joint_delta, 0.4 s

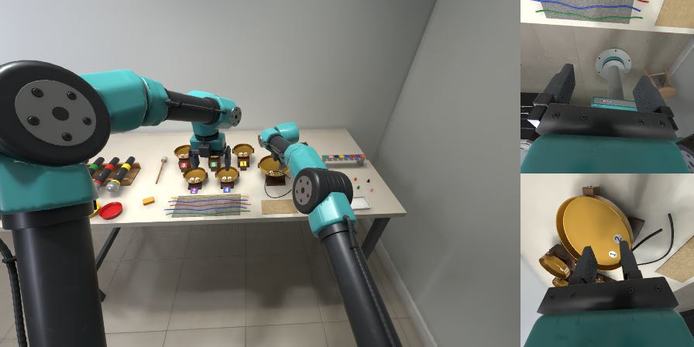R joints -18 74 38 -24 56 -93, 891 -17 912, 33 8 -94, -82 -47 -32, 38. L joints -14 29 94 -22 64 25, 627 210 1082, 0 0 -100, 0 -100 0, 94. Camera 56 7 1513, 78 6 -63, 8 -100 0

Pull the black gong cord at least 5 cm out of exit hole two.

R498502497502503503500
